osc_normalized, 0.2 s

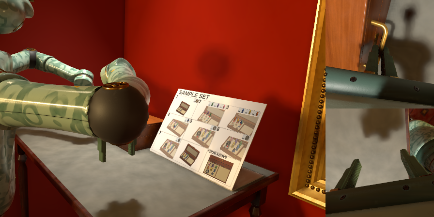R 383 -254 938, 0 0 -100, -100 -9 0, 79. L 538 271 888, 34 3 -94, -94 -9 -34, 8. Base. Camera 86 -869 1200, 57 80 -19, 82 -57 5

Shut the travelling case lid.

[0.000, 0.000, 0.000, 0.000, 0.000, 0.000, -0.43, -0.006, 0.004, 0.000, 0.000, 0.002, 0.009, 0.64, 0.000, 0.000, 0.000]
